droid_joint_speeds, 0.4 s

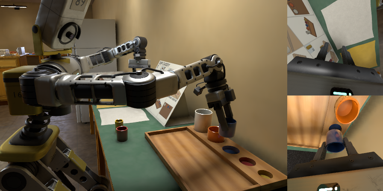R joints 91 20 -79 53 62 -94 76, 640 -228 119, 25 -27 -93, 72 69 0, 52. L joints 99 63 -78 109 -74 105 -66, 387 269 172, -4 -10 -99, -90 43 -1, 41. Torso joints 309. Base. Camera 283 -836 399, 11 96 -27, 99 -12 0

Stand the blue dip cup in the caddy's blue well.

[-0.13, -0.08, -0.01, -0.25, -0.08, 0.18, -0.02, 0.61, 0.00, 0.00, 0.00, 0.00, 0.00, 0.00, 0.00, 0.62, 0.000, 0.000, 0.000, 0.000]
